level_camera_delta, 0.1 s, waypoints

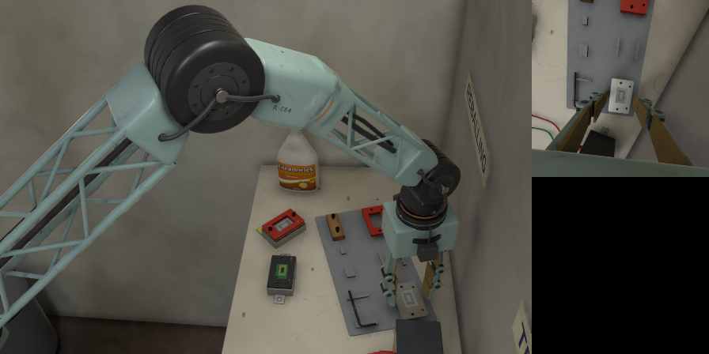R 215 1015 729, 0 100 0, 99 0 14, 66. Camera 1059, -6 67 74, 100 9 0

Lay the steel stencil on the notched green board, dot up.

R500512500500500499500
